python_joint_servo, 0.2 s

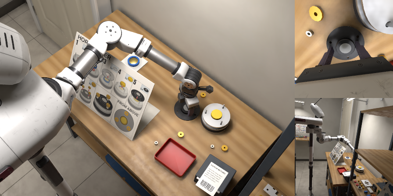R joints -19 95 113 91 85 67 -42, 741 -211 816, 0 0 -100, -47 -88 -1, 68. Torso joints 675. Base. Camera 62 -655 2195, 36 37 -85, 70 -72 -1
arm.servo_j([-0.334, 1.666, 1.969, 1.586, 1.479, 1.176, -0.725])
arm.gripper.move(0.068)
torso.move(0.675)
base.move(0.000, 0.000, 0.000)

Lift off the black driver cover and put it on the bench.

arm.servo_j([-0.334, 1.669, 1.968, 1.587, 1.478, 1.179, -0.726])
